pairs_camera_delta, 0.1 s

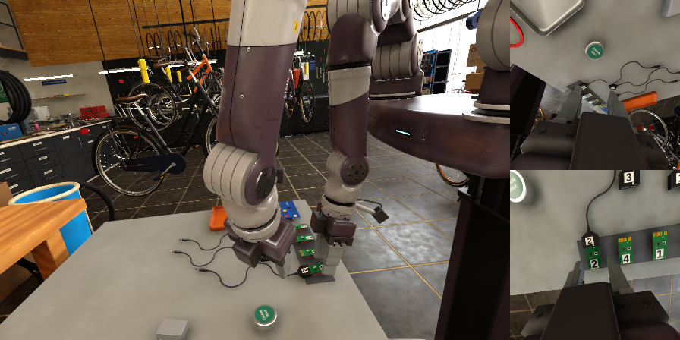R 156 204 545, -11 95 30, -8 -31 95, 44. L 26 158 424, 19 69 69, -82 -27 50, 50. Camera 412, -9 -94 -32

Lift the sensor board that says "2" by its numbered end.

R: position x=-2 y=+8 z=+2 rotation rx=-0.1 ry=-0.1 rz=+0.1 | L: position x=+0 y=+0 z=+0
